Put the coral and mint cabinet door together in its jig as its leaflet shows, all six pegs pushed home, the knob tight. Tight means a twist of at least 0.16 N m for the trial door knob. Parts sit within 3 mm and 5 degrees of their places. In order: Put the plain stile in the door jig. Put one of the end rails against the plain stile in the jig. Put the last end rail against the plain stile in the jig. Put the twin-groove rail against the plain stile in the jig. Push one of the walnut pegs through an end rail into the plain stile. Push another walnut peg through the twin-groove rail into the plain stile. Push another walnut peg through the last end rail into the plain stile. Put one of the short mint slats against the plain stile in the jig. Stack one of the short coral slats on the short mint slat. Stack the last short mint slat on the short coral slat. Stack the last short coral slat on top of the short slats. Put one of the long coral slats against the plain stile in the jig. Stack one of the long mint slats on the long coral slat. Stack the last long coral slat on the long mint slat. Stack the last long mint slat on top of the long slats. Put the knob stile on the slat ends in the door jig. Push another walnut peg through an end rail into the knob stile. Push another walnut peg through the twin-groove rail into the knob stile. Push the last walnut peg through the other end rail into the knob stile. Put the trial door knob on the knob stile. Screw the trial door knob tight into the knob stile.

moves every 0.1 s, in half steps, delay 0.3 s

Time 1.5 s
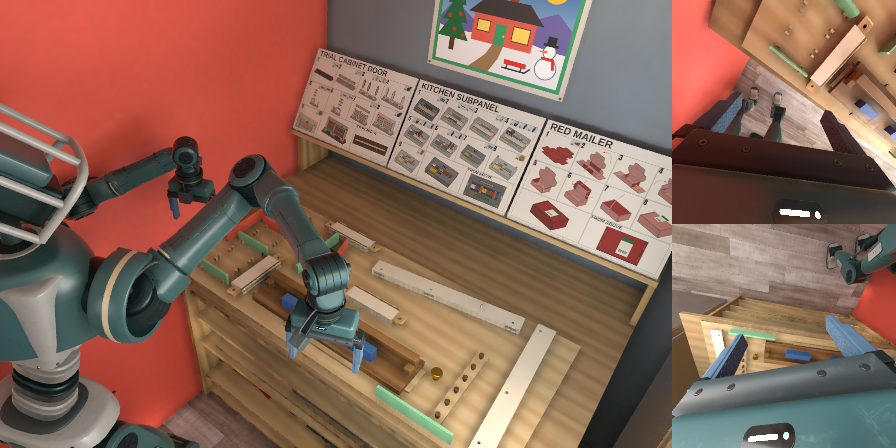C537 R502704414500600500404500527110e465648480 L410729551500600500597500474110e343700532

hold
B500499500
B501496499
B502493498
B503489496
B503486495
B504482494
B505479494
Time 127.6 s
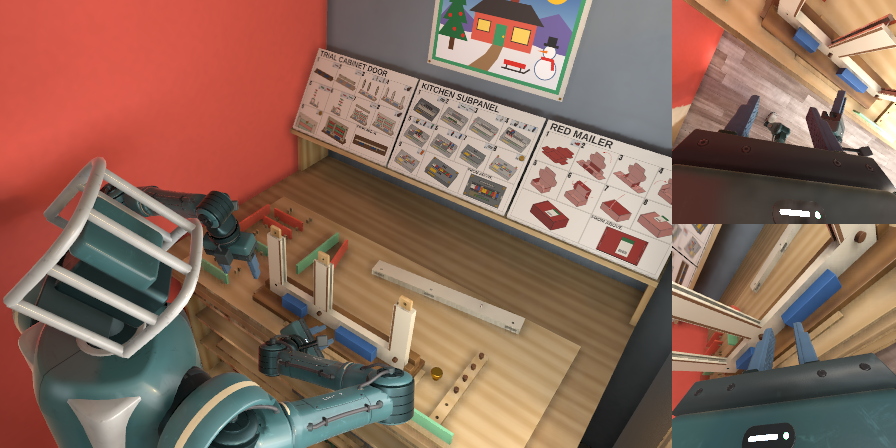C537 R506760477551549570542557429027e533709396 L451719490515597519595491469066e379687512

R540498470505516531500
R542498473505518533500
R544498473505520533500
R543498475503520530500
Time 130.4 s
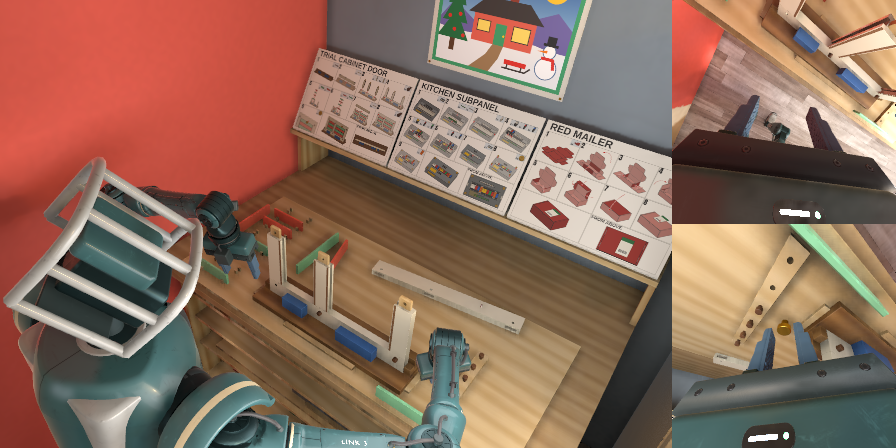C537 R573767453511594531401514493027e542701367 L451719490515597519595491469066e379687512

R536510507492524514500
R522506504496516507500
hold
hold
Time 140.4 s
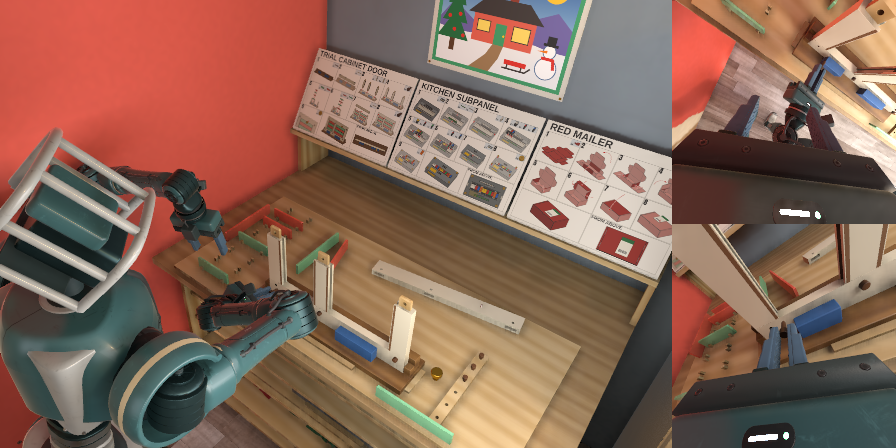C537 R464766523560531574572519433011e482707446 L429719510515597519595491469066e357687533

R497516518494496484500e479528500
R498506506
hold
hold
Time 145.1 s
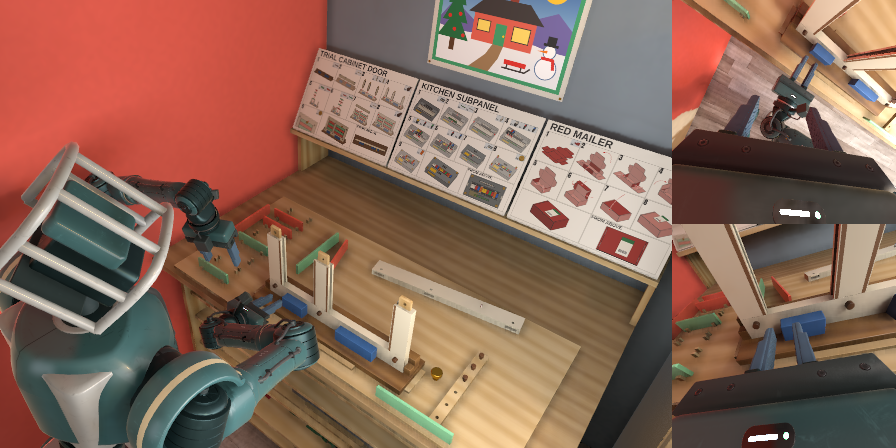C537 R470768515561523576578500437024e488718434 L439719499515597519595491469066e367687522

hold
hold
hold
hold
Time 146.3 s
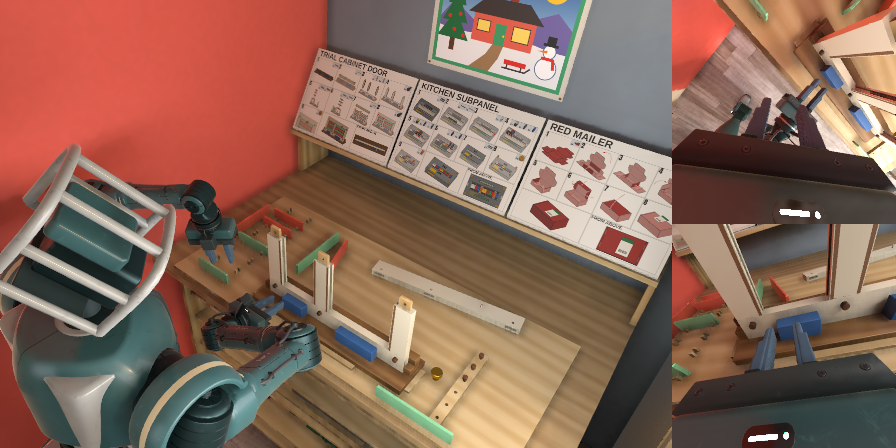C537 R470768515561523576578500437024e488718434 L433732516511599513599489502026e356693521

L476552566492464500500
L476550566492464500500
L475550568493462502500
L476550566493464502500
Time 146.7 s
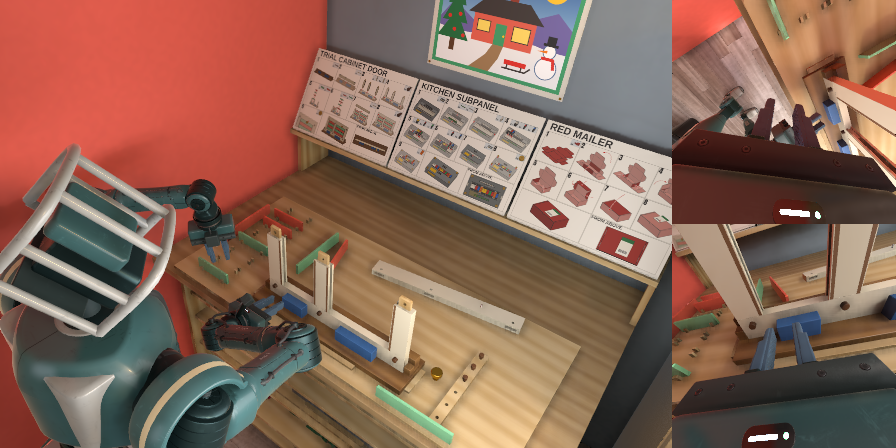C537 R470768515561523576578500437024e488718434 L429742528508599510596490525026e350698520

L478550565493464502500e504510499
L478548566493464502500e506506500
L476550566493464502500
L477550564495464503500
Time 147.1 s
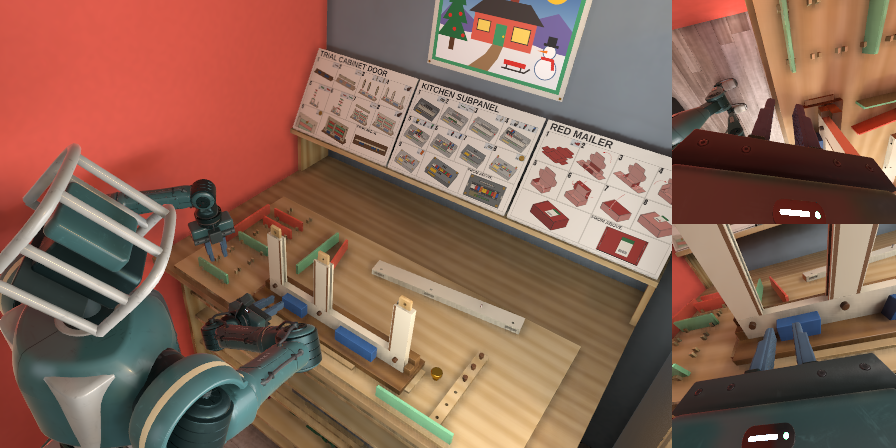C537 R470768515561523576578500437024e488718434 L424753543504600505586493551026e349701519

L478546560494466505500
L482538551497472503500
L489522530499484502500
L495506511500494500500
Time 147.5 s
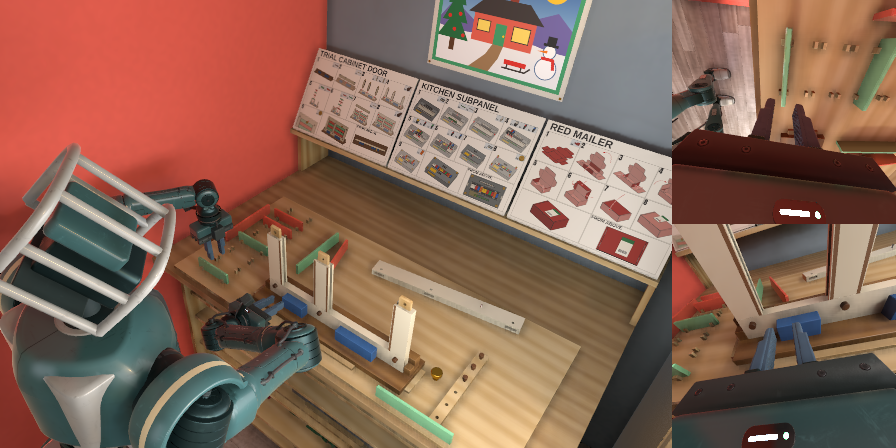C537 R470768515561523576578500437024e488718434 L418764558500600500567500574026e353703519

hold
L500500500
hold
hold
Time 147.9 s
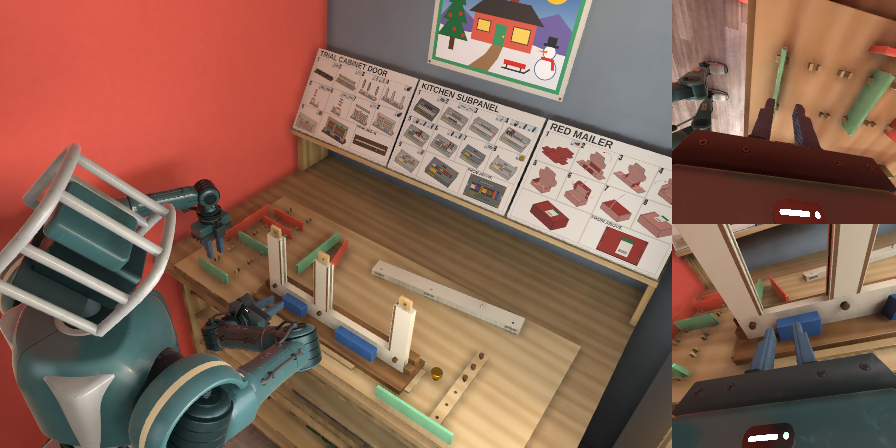C537 R470768515561523576578500437024e488718434 L417766560500600500563500577026e355705519

L502500499
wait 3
L491518495499498502500
L484534491
L484540491
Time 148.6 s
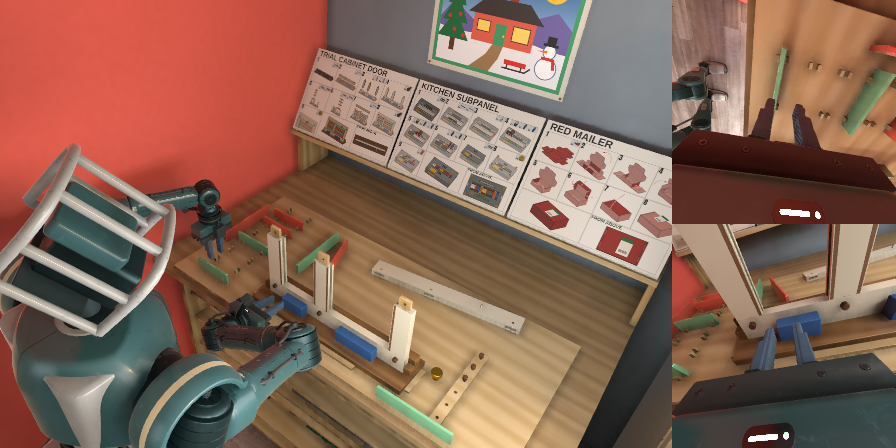C537 R470768515561523576578500437024e488718434 L417766560500600500563500577026e355705519

L489536495500498500500
L497534497
L500532500
L500518500
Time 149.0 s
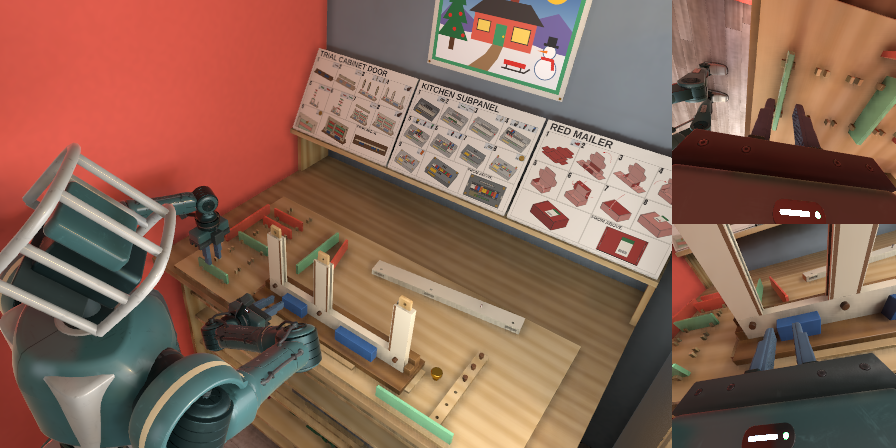C537 R470768515561523576578500437024e488718434 L415773559499600500563501578026e353707518

L498506499
hold
L500500500500500500474
hold
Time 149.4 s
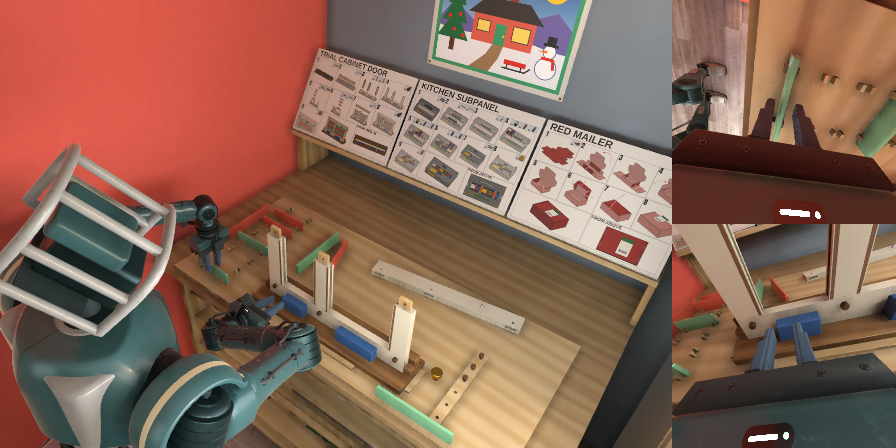C537 R470768515561523576578500437024e488718434 L415778559499600500562501578026e354709518

hold
hold
hold
hold
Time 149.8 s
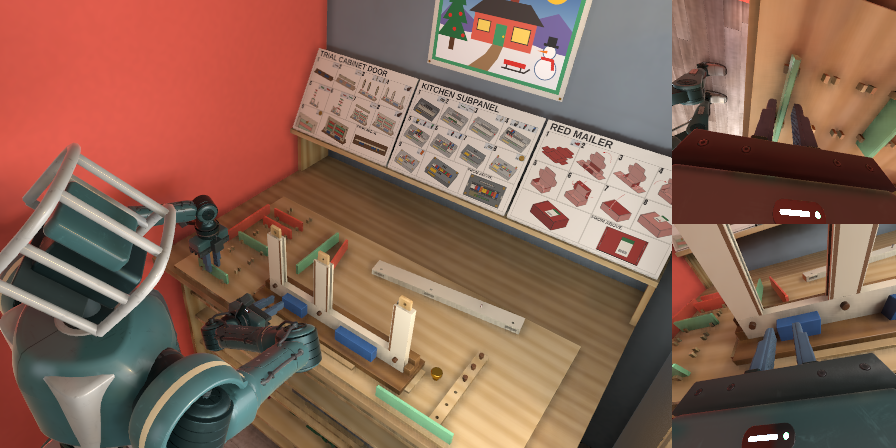C537 R470768515561523576578500437024e488718434 L414778559499600500562501578009e354709518

L500498500
L500490500
L500478500
L500464500
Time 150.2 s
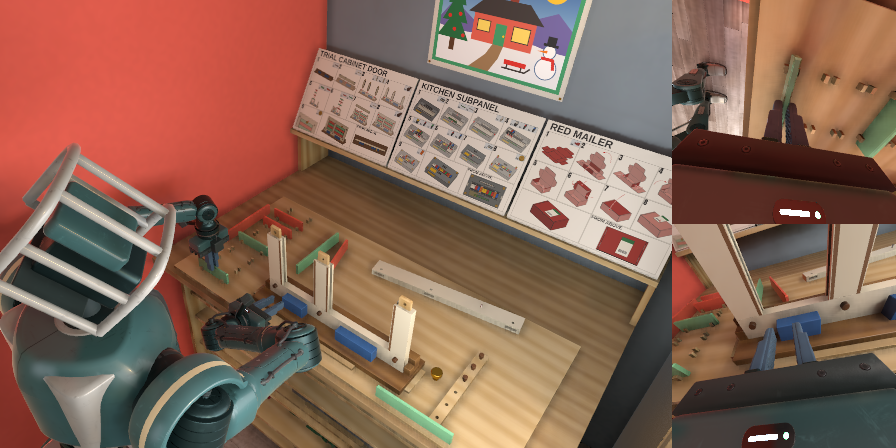C537 R470768515561523576578500437024e488718434 L415778558499600500562501578007e354709518

L500456500
L500450500e496474507
L500450500
L500466500
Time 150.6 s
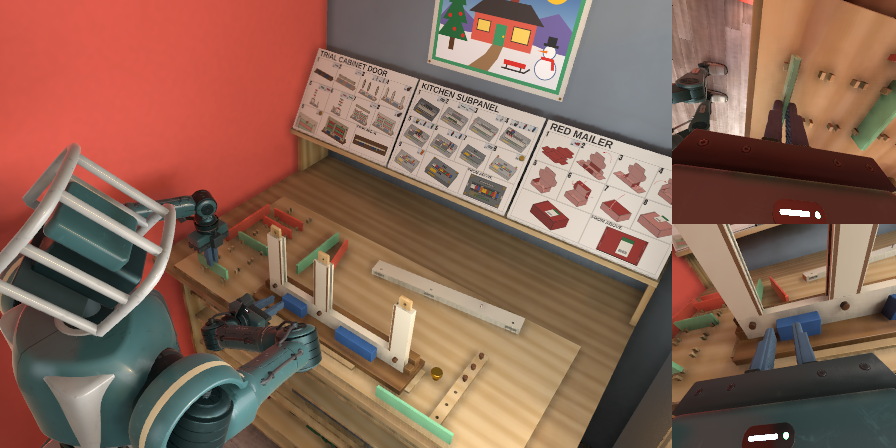C537 R470768515561523576578500437024e488718434 L415771558500600500562500578007e352707518

hold
hold
hold
L527478481
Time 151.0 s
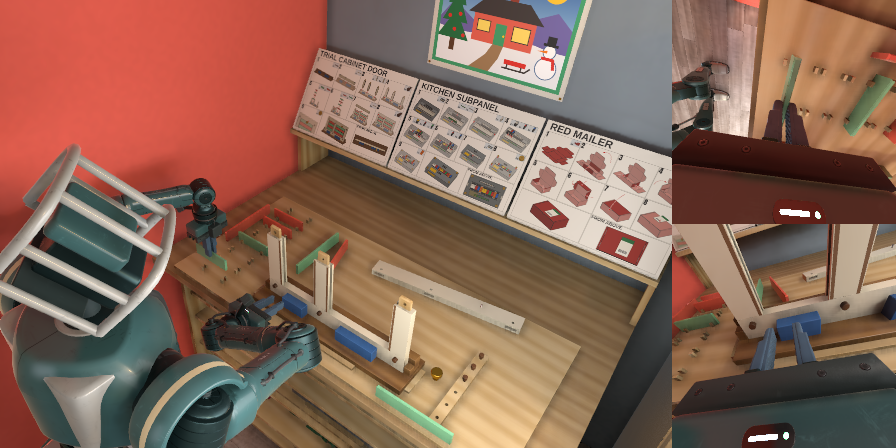C537 R470768515561523576578500437024e488718434 L415764559499600500562501578007e352703519

L555454462
L573438451
L574436449
L574436449
L576434448
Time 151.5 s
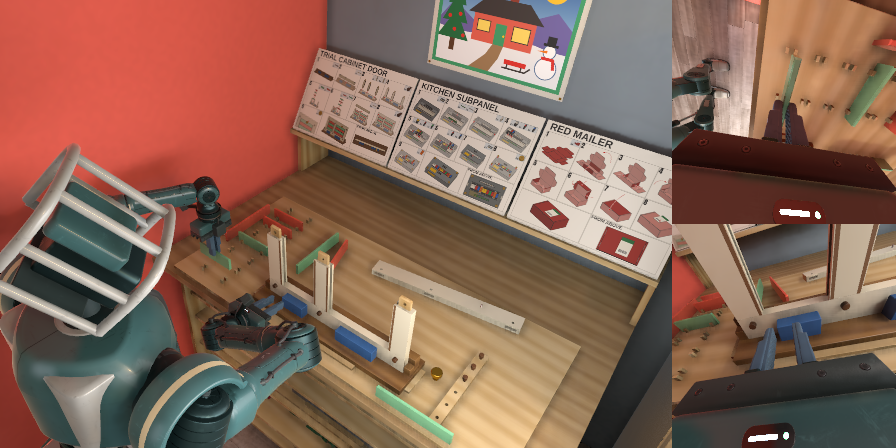C537 R470768515561523576578500437024e488718434 L424756552499600500562500578007e357702520

L576434448500502500500e560472503
L576436448
L574436447
L574436447
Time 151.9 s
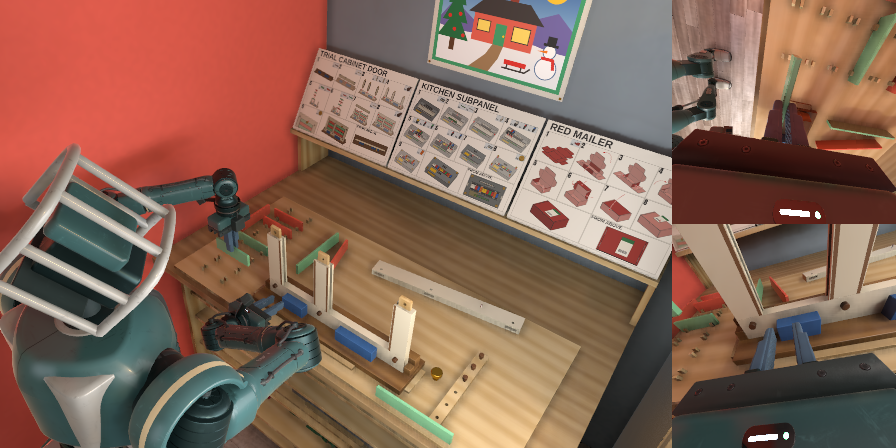C537 R470768515561523576578500437024e488718434 L440742541499600500562500578007e369697521

L576434448
L576436448e574460483
L576436450501500498500e571446478
L574436449e569442473
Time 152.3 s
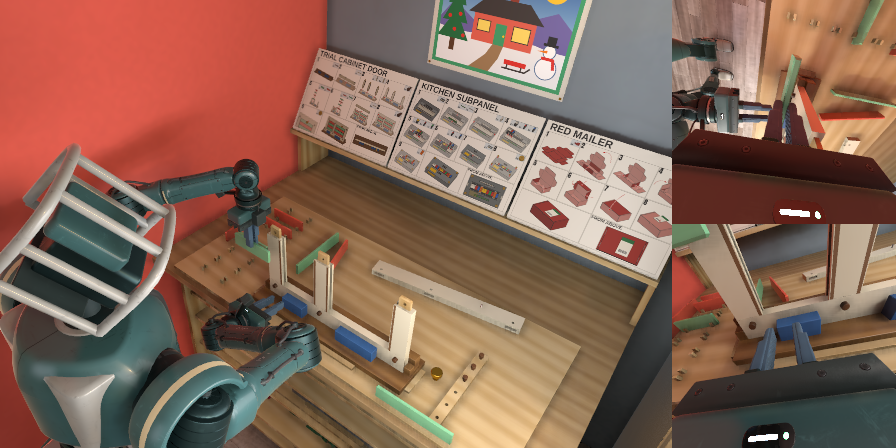C537 R470768515561523576578500437024e488718434 L454730531499600500563500578007e385691519

L568442454
L558450459
L535470475
L512490493
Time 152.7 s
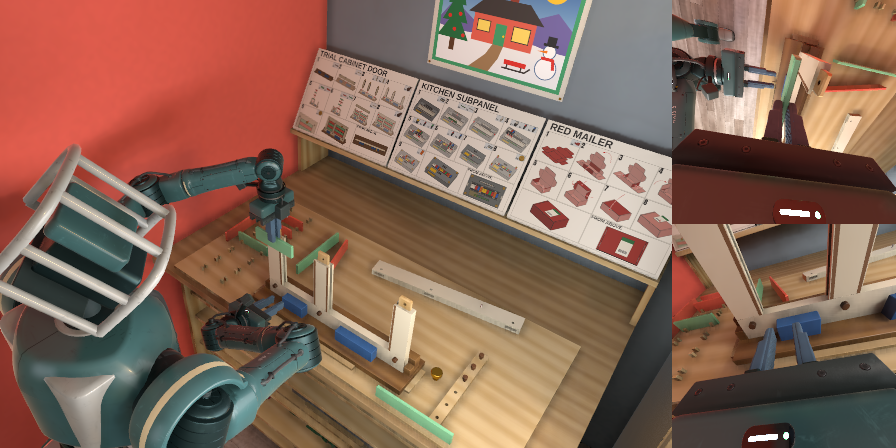C537 R470768515561523576578500437024e488718434 L470717520500600500563500578007e400680513

hold
hold
hold
hold
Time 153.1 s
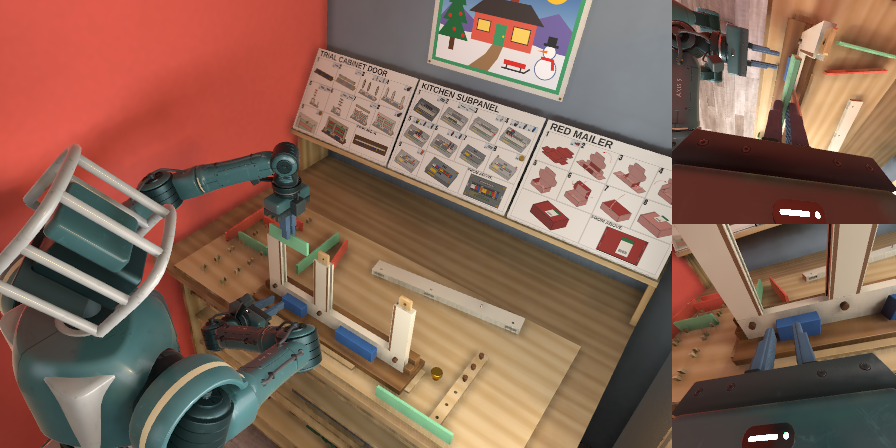C537 R470768515561523576578500437024e488718434 L476711516500600500563500578007e405678510

L514502523
L528508544498500499500
L530518545
L523528534
L511536518
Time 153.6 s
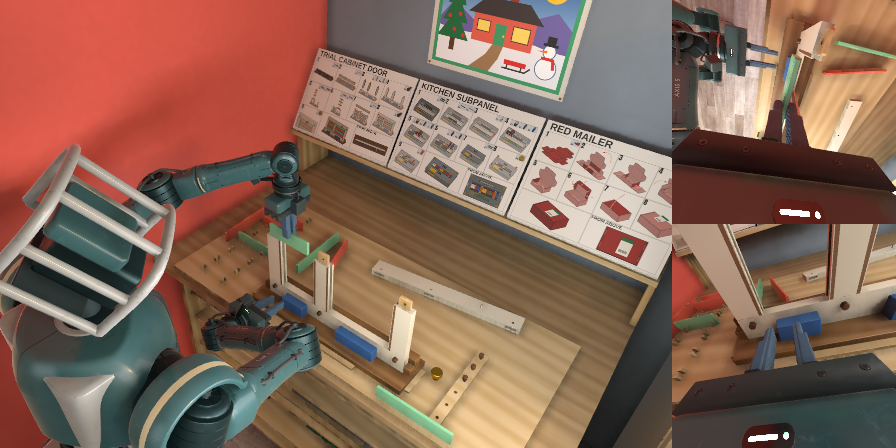C537 R470768515561523576578500437024e488718434 L478712519500600500563500578007e408677508

L505538506
L502532501
L500524500
L500520500
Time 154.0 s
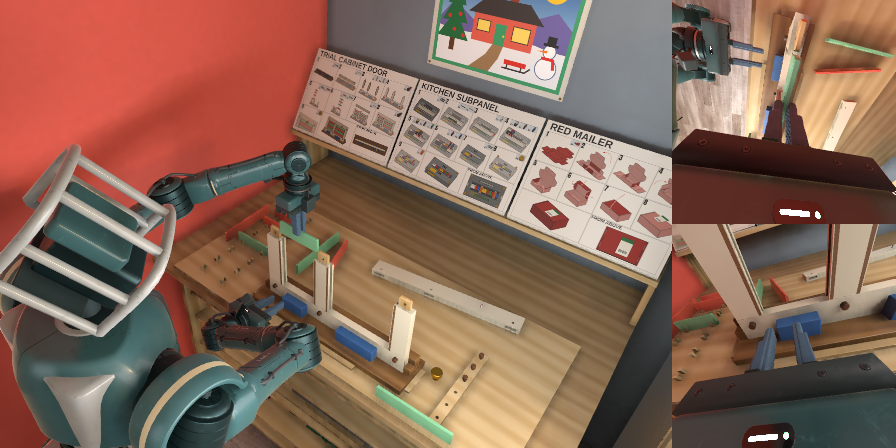C537 R470768515561523576578500437024e488718434 L482719525500600499563500578007e412680506

L500518500
L500512500
hold
hold
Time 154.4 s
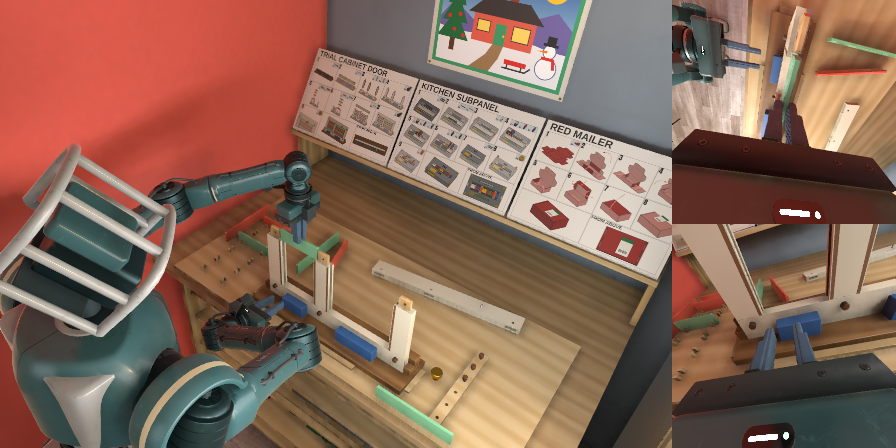C537 R470768515561523576578500437024e488718434 L482724525500600499563500578007e411683507

hold
L500524500
L500550500
L500564500e492526506
L500564500
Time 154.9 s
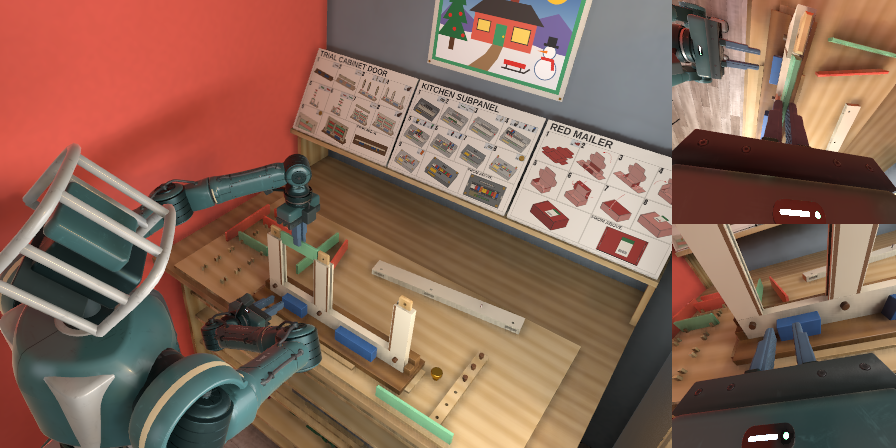C537 R470768515561523576578500437024e488718434 L483725525501600499563500578007e411684507

L500560500498500501500
L500560500494500505500
L500560500492500506500
L500560500493500504500
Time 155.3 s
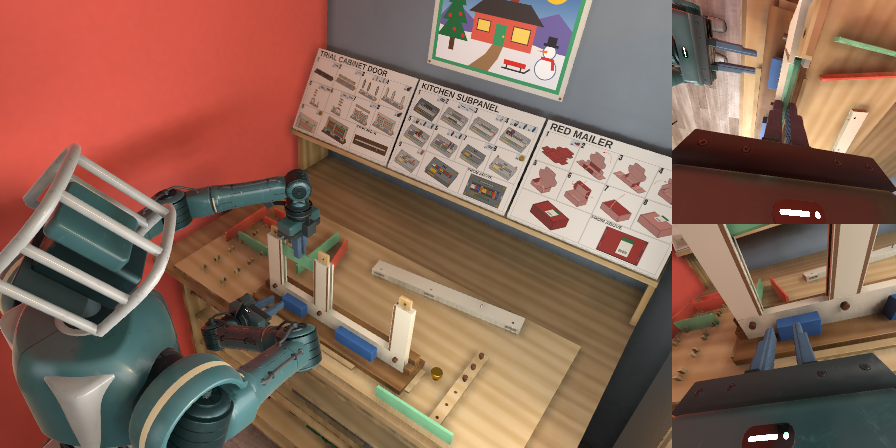C537 R470768515561523576578500437024e488718434 L482738525500600499563501578007e410691508

L498562499
L500558500499500502500
L500544500
L501530498499500502500
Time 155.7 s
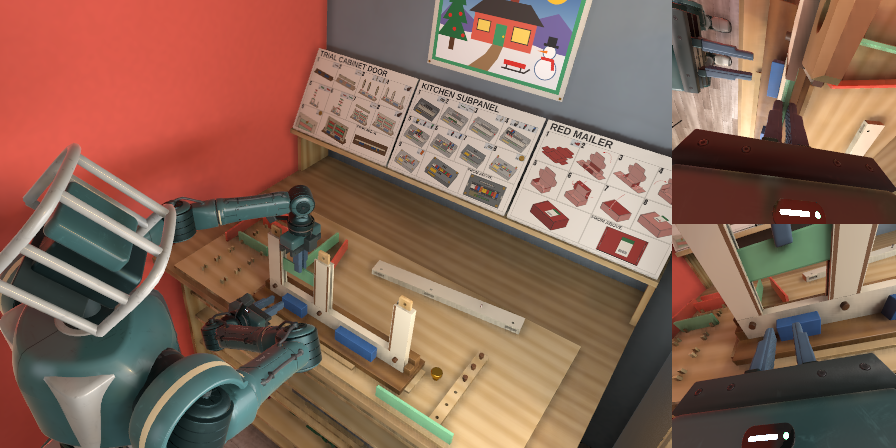C537 R470768515561523576578500437024e488718434 L483751525497600494562506578007e413697505

L500522500
L500518500
hold
L500502500
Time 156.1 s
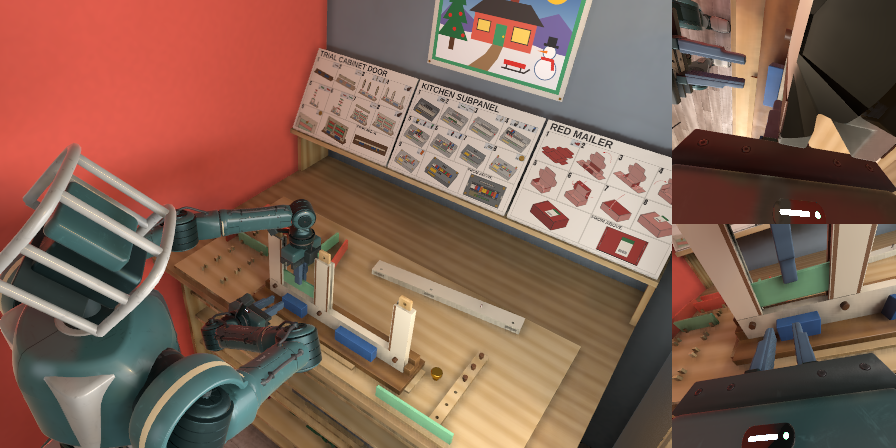C537 R470768515561523576578500437024e488718434 L483760525496600494562507578007e414700503

hold
hold
R516482474491500508500 L500502500500500500511
R533464445481500515500 L500496500
R544452430476500518500 L500468500
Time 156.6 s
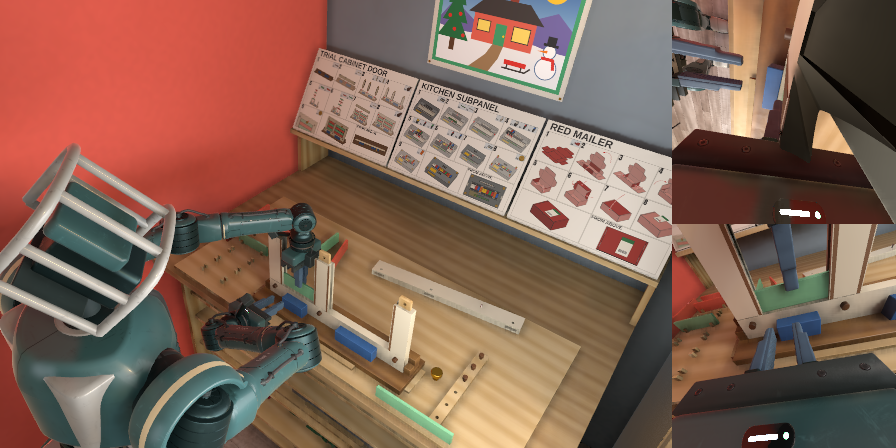C537 R470768515561523576578500437024e488718434 L483761525496600494562507578007e414701503

R545450426473500519500 L500436500
R546450424473500521500 L500420500501500498500e490460514
R547448422473500521500 L501416498503500497500e485452516
R545448422473500521500 L498420499506500495500e480460517
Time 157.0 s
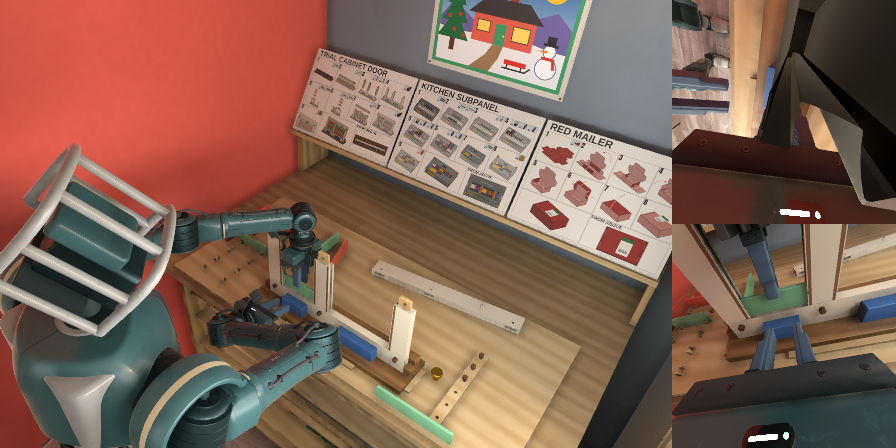C537 R476760504558539572578500437024e505709426 L483757525496600494562507578018e414698504

R545448422471500520500 L500428500508500494500
R545450422471500520500 L499456502506500495500
R545450422473500521500 L500484500
R545448422473500521500
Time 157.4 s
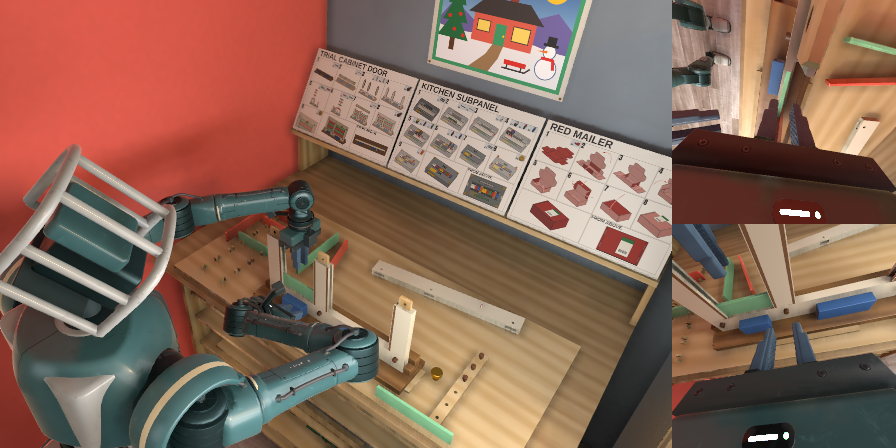C537 R487748485548564560578500437024e520697410 L482738525500600498562501578018e410690508

R543446419471502520500
R543446419471500520500
R543448419471500520500
R543448419471500520500
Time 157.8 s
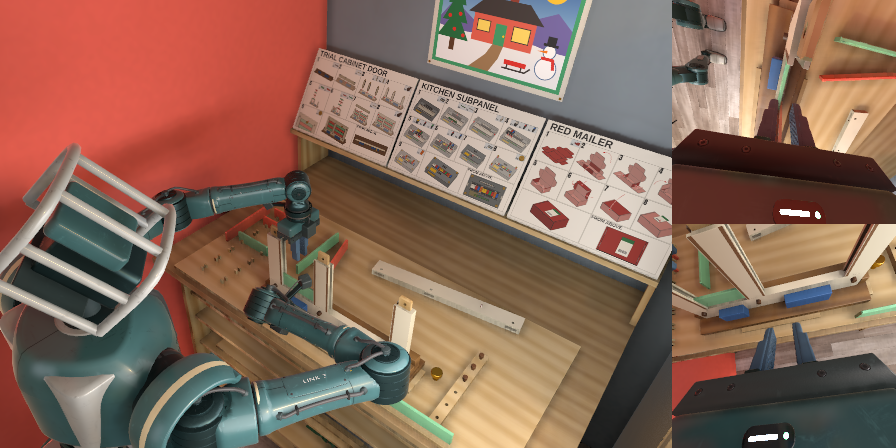C537 R496737468537581546578500437024e529687391 L482736525501600499562500578018e410689508

R543446419471500520500
R539448426473500519500
R532456436478500518500
R520474462486500511500
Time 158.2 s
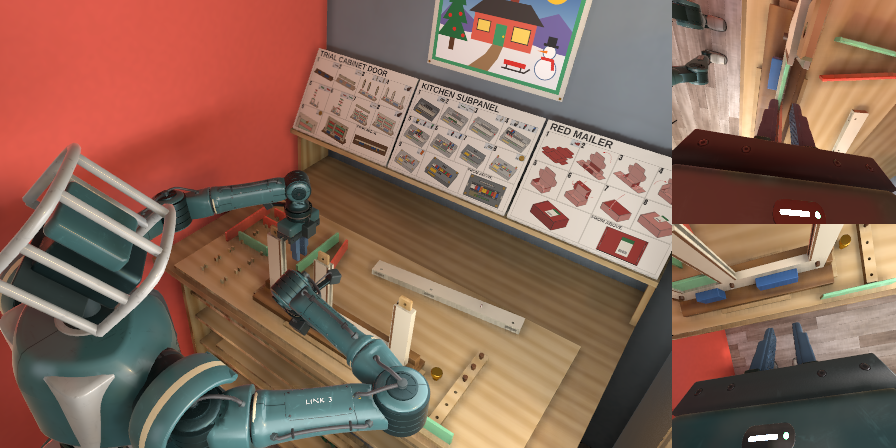C537 R504725451523593529578500437024e531680372 L482736525501600499562500578018e410689508

Re498492491
hold
hold
hold
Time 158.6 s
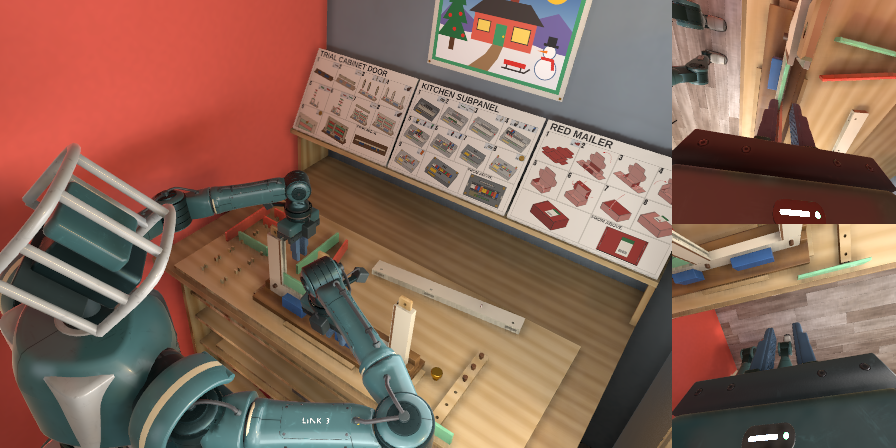C537 R509719442515597520578500437024e530678364 L482736525501600499562500578018e410689508

hold
B503501500
B511503500
B524506500
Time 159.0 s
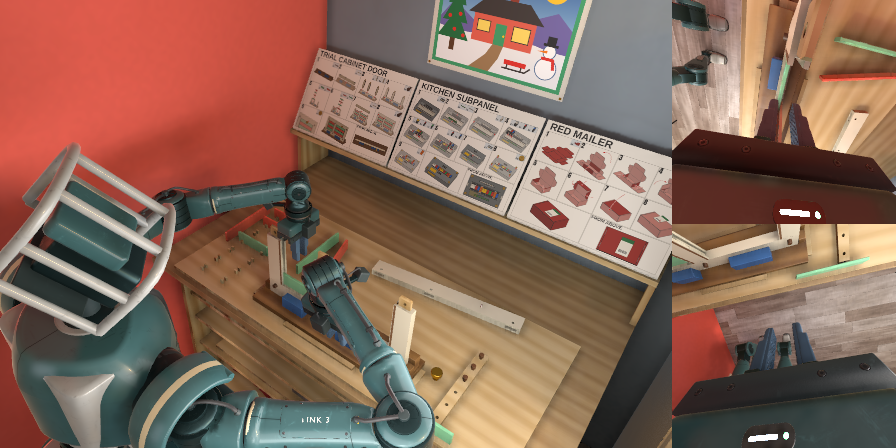C537 R509719442515597519578500437024e530678364 L482736525501600499562500578018e410689508

R501502502 B537509501
B546512501
B554514501
B560515500
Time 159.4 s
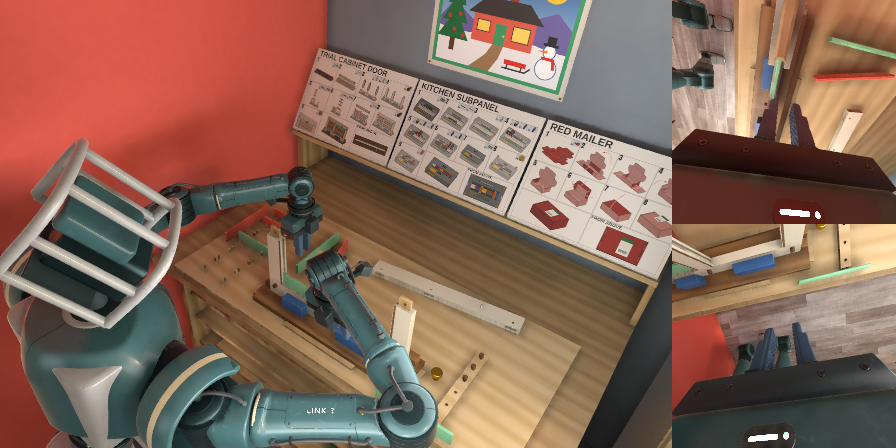C537 R514719453515597519578500437024e535678373 L487736536501600499562500578018e414689517

B563515500
B562515501
B559515501
B553514501
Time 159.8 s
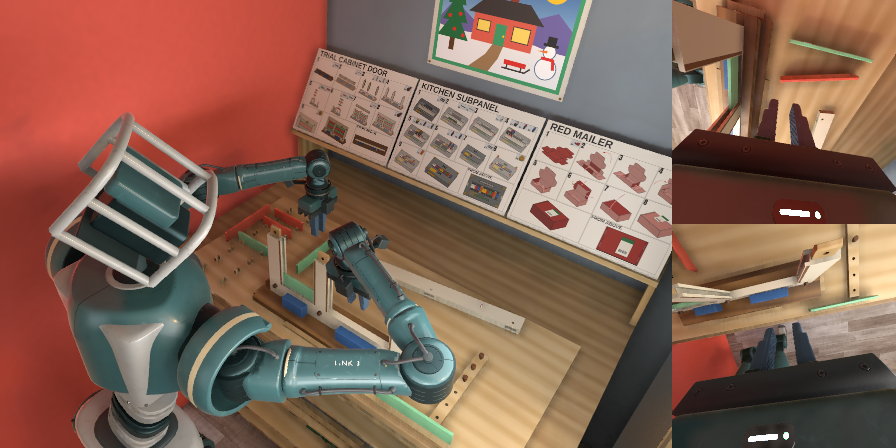C537 R525720477515597519578500438024e545678396 L499736560501600499562500578018e424689540

B546512501
B536509500
B525506500
B511503500
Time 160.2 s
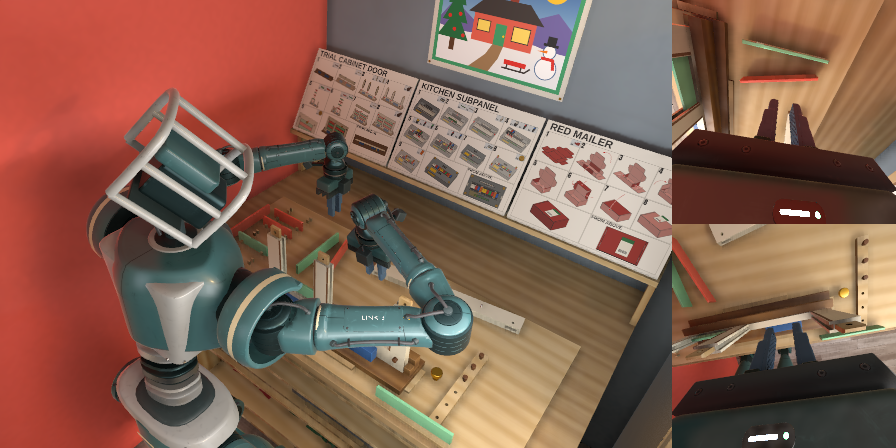C537 R534720499515597519578500438024e556678418 L508736581500600499562501579018e434689562

hold
hold
hold
hold
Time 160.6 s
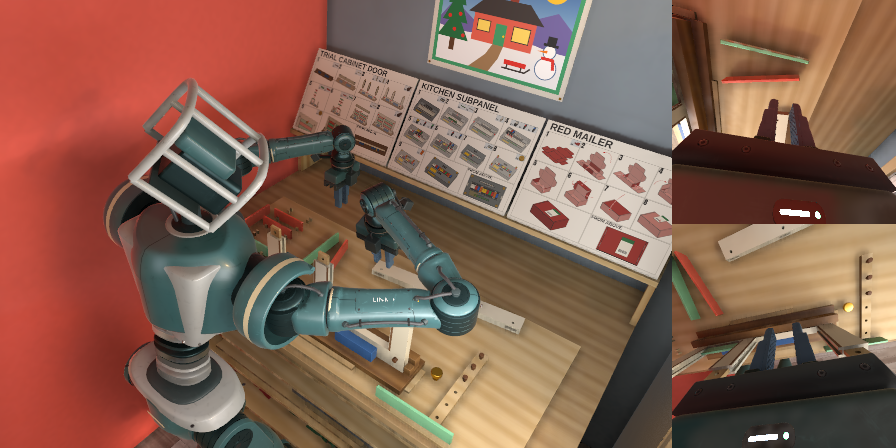C537 R536719502515597519578500438024e559678425 L510736585501600499562500578018e437689568

hold
hold
L477518522500500500508
L452536548
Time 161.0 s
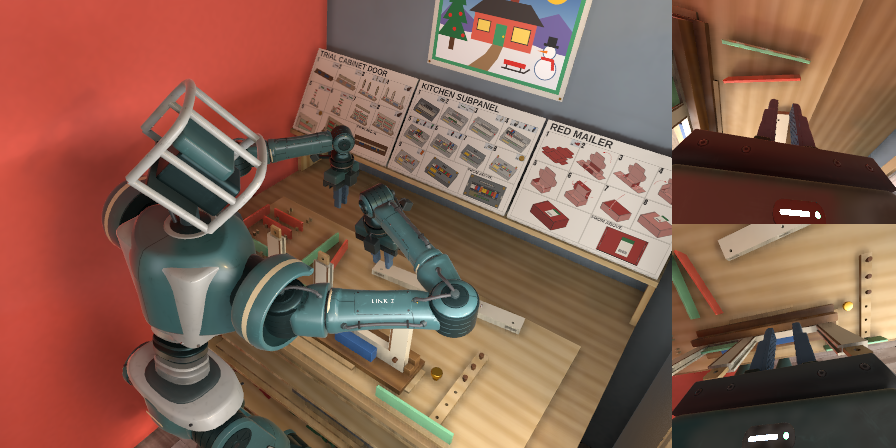C537 R536719502515597519578500438024e559678424 L510736585501600499562500578018e437689568

L435548564
L433550563
L432552565
L434550566502502501500
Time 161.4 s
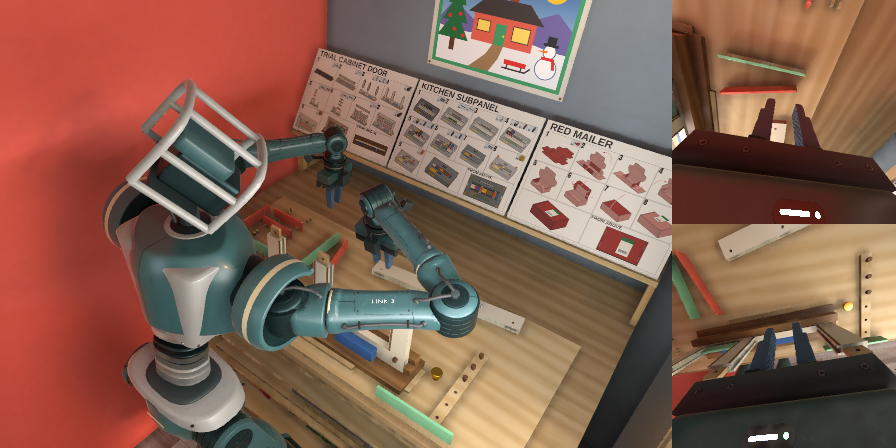C537 R536719503515597519578500438024e559678424 L501742593501600499562500578026e430692572

L430552567e453514517
L432550565
L432550567
L432550565
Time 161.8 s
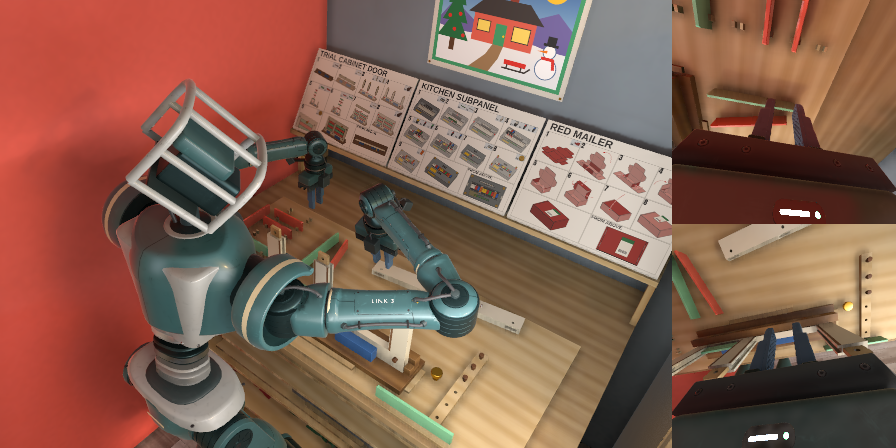C537 R536719502515597519578500438024e559678424 L485755609500600500563500578026e419697576

L436546560
L447538551502500501500
L470522531
L490508512
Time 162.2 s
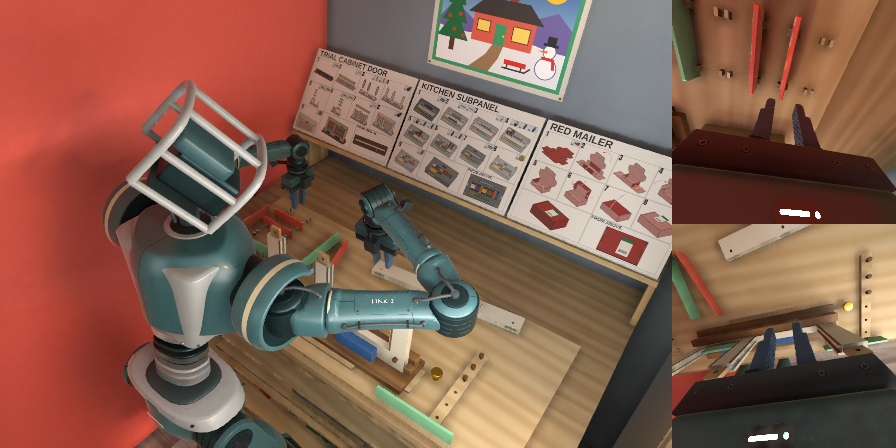C537 R536719502515597519578500438024e559678424 L472764621500600499563500578026e412702578

hold
L501500498
L499502498
L494518498
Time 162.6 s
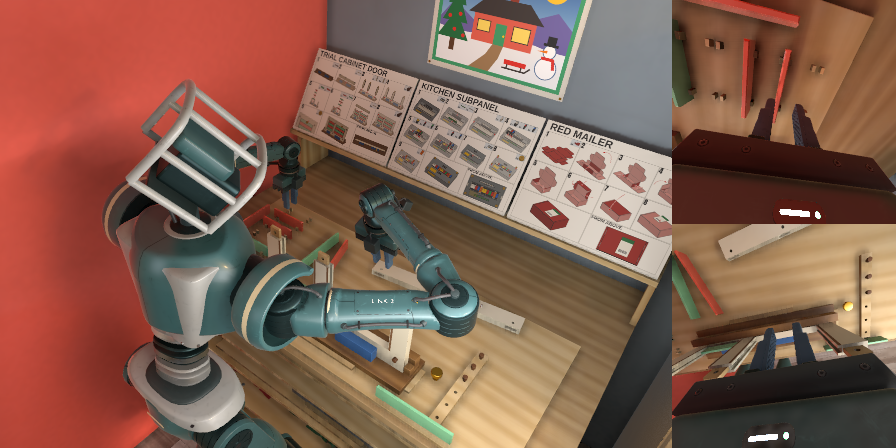C537 R536719502515597519578500438024e559678424 L469767625500600500563500578026e411703578

L491534495
L491540495499498502500
L494534498
L499532498
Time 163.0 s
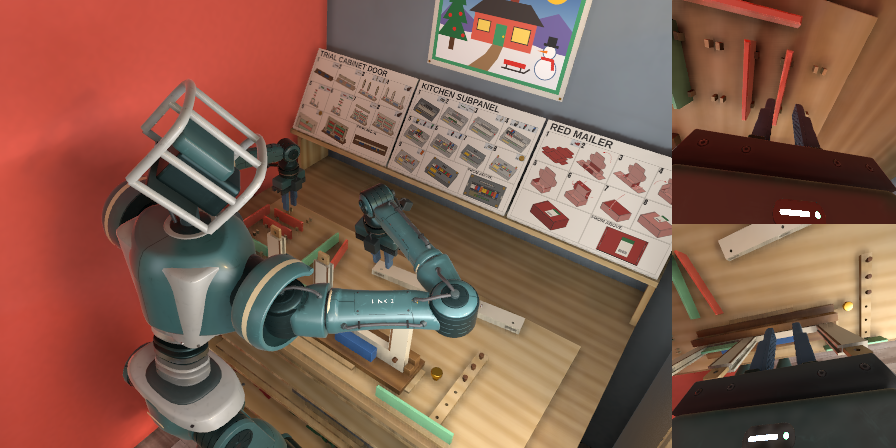C537 R536719502515597519578500438024e559678424 L467771624500600500563500578026e410705577

L500530500
L500520500
hold
hold
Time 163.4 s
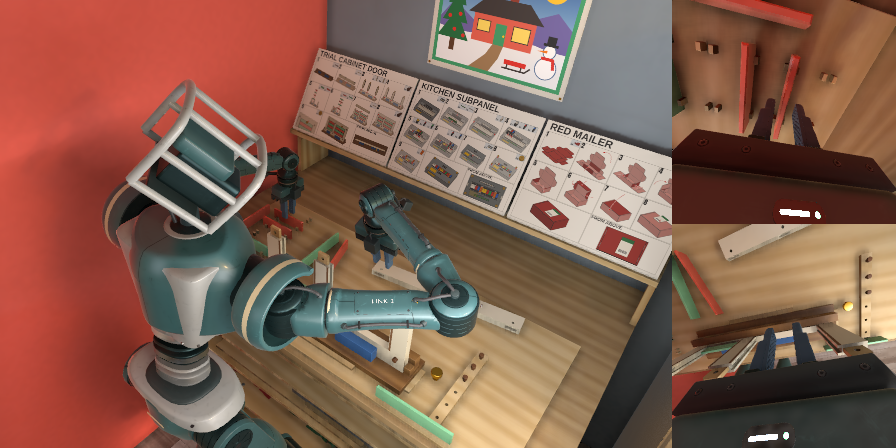C537 R536719502515597519578500438024e559678424 L467777624499600500562501578026e412708576

L500498500500500500474
hold
hold
hold
hold
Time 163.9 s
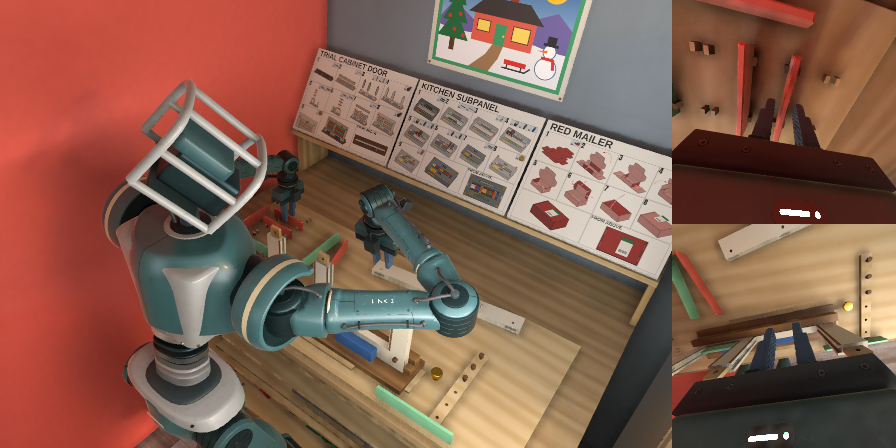C537 R536719502515597519578500438024e559678424 L467778624499600500562501578016e412708576

hold
hold
L500490500
L500478500
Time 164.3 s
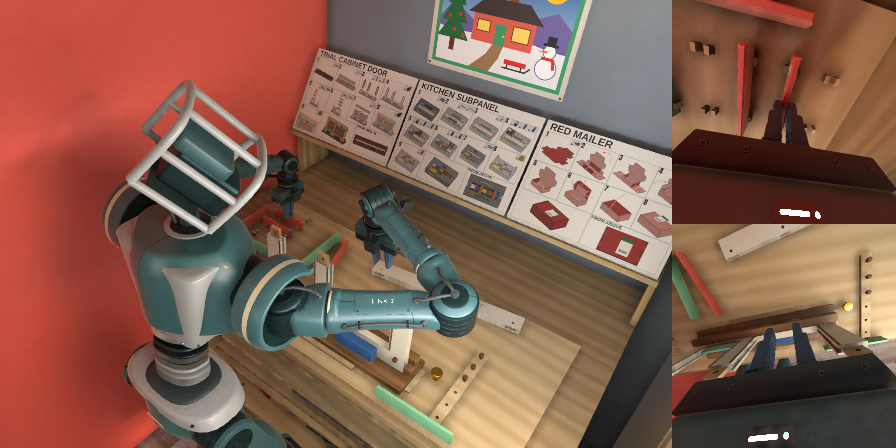C537 R536719502515597519578500438024e559678424 L467778624499600500562501578007e412708576

L500464500e489478507
L500458500
L500450500
L500450500498500499500
L500466500
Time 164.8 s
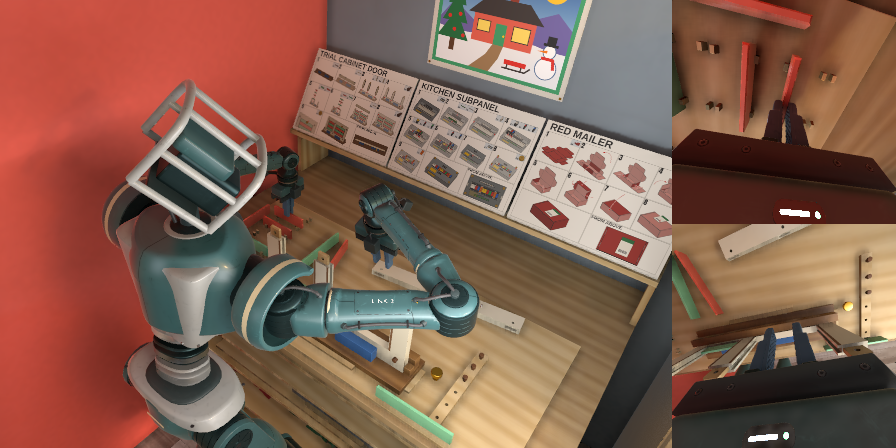C537 R536719502515597519578500438024e559678424 L467773624499600500562501578007e410704577

hold
L500500500
hold
L501498498500502500500
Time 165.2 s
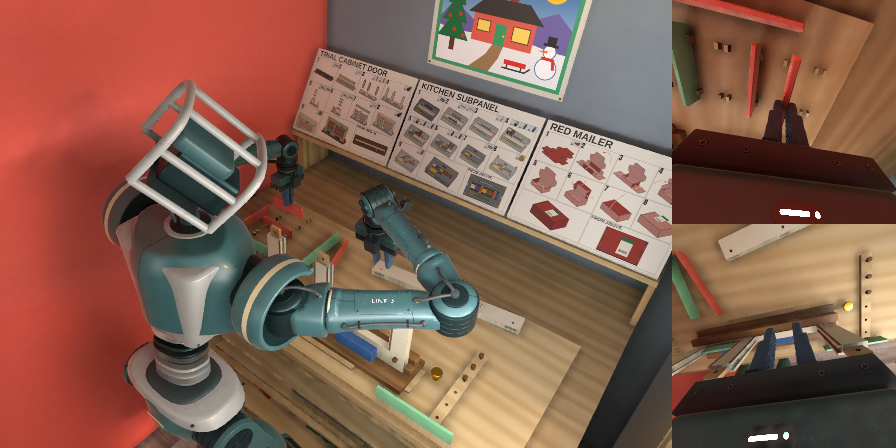C537 R536719502515597519578500438024e559678424 L467765624499600499562501578007e409702578

L504492487500514500500
L506484473500526500500
L508480465500534500500
L507478464500536500500
